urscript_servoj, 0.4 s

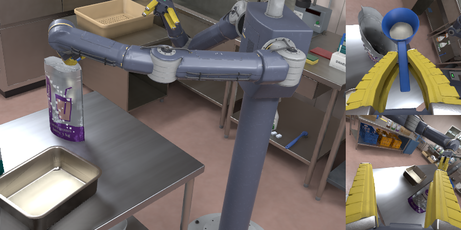R joints 26 39 19 128 -91 102 -77, 410 -252 470, 15 98 -15, 91 -7 41, 110. L joints 94 9 -84 37 -78 100 -63, 762 -25 407, -15 -72 -67, -82 -28 49, 14. Camera 713 1539 1163, -18 -82 -54, -98 17 7
servoj([0.4516, 0.6739, 0.3352, 2.2278, -1.5942, 1.7762, -1.3498]) # right
rq_move(0) # right
servoj([1.6383, 0.1631, -1.4690, 0.6513, -1.3588, 1.7424, -1.0990]) # left
rq_move(223) # left

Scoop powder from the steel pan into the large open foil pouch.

servoj([1.6332, 0.1624, -1.4642, 0.6500, -1.3525, 1.7439, -1.0923]) # left
rq_move(255) # left
